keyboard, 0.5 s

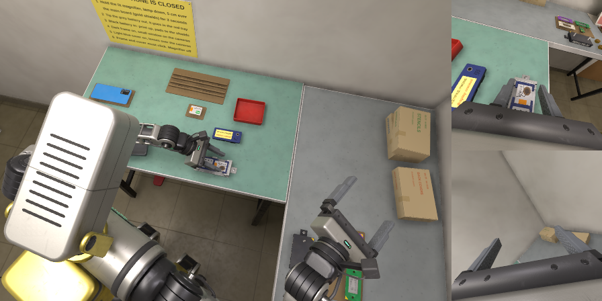R 292 586 136, 70 7 71, 65 35 -67, 110. L -16 976 378, 77 62 -18, -22 0 -97, 49. Base. Camera 1038, 1 92 40, 100 -1 0

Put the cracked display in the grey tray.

L> f1
